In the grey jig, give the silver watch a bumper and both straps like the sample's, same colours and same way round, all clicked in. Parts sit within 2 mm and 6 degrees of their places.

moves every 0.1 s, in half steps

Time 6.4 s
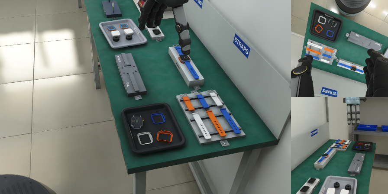C541 R517613458500600500446500584152t500408676i530590678m500590678r470590678e439470415

hold
Ri500503499r500503499
Ri500513494r500513494
Ri500521490r500521490
Ri500528482r500528482
Ri500521485r500521485
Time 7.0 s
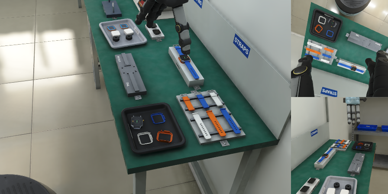C541 R517613459500600500446500584152t500407676i530614666m500590678r470614666e439470415

Ri500512490r500512490
hold
Ri500508494r500508494
Ri500507494r500507494
R499506492t500504500m500497500
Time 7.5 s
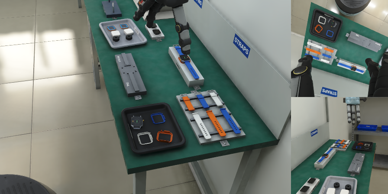C541 R517613459500600500446500584152t500407676i530622660m500590678r470622660e439470415

R501518480500502500500t500507500m500493500
R502534462500510500500t500510500m500490500
R504550444500520500500t500511500m500489500
R505564426500532500500t500510499m500489499
R505576414500540500500t500508499m500489499
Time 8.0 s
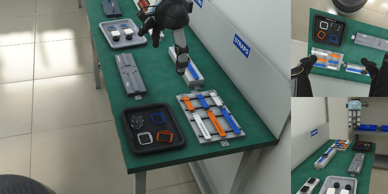C541 R518625445499600500462500592129t500422676i530625657m500574678r470625657e442473412

R503584411500544500500t500507499m500490499
R503588415500546498500t500506500m500490500
R503596426500546498500t500507500m500489500
R503604440498546500500t500507500m500488500
R502602458498540500500t500508500m500488500
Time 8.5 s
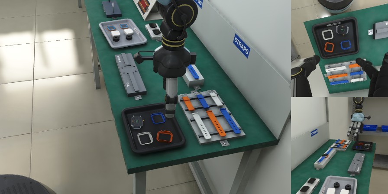C541 R519651425499600500503500600104t500431676i530625657m500558678r470625657e454485409

R501594478500532498500t500509500m500494500
R500574490500520498500t500509500m500494500
R501552496498510498500t500509500
R502528502t500509500
R500510502500500500500t500498500
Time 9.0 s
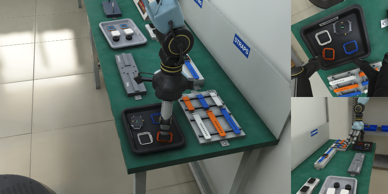C541 R519666423500600500516500599085t500442676i530625657m500551678r470625657e462496412

Rt500510500i500498502m500480498r500498502
Rt500499500i500500499m500500501r500500499
Rt500503500
Rt500501500i500501499m500507501r500501499
Rt500503500i500505496m500504500r500505496
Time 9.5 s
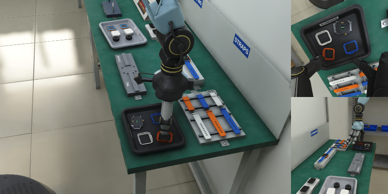C541 R519666423500600500516500599081t500444676i530621661m500549678r470621661e463496411

R499500504506500499500i500505496r500505496
R501500508512500498500i500503497r500503497
R501502506519500497500
R501506506525502496500m500501500
R501508506527502496500i500503497r500503497
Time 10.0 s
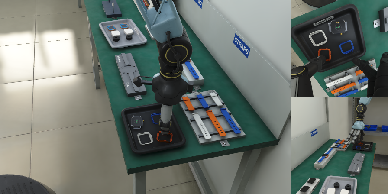C541 R520667425502599514517485598080t500446676i530622660m500550678r470622660e463497398

R502510502523500495500
R500514502515500496500
R499516504508500499500
R500512510
R502506514
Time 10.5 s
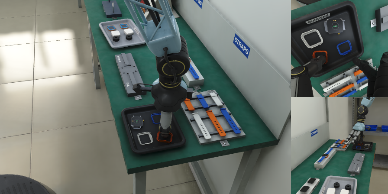C541 R520670427504597524516476596080t500447676i530622659m500550678r470622659e464502385

R503500521
R504498525
R504500527
R504500527
R504500525
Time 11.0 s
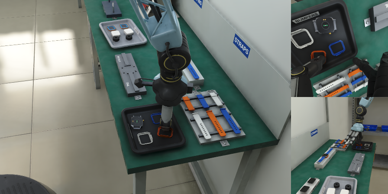C541 R521670434504597524516476596080t500447676i530622659m500550678r470622659e465503389

R503500521
R493500507
R482498495
R477498494
R474500500
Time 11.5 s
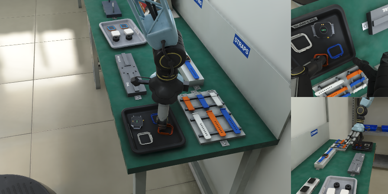C541 R518669435504597524516476596080t500447676i530622659m500550678r470622659e465501391

R473500504
R473500506
R473500506
R477498505
R490484500
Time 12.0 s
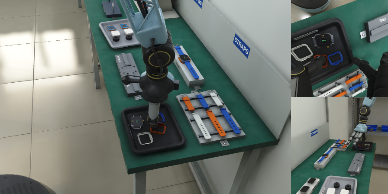C541 R511669436504597524516476596080t500447676i530622659m500550678r470622659e463499391

R502474498
R504480499
hold
hold
R501500492498500500500t500502500i500502498m500498500r500502498
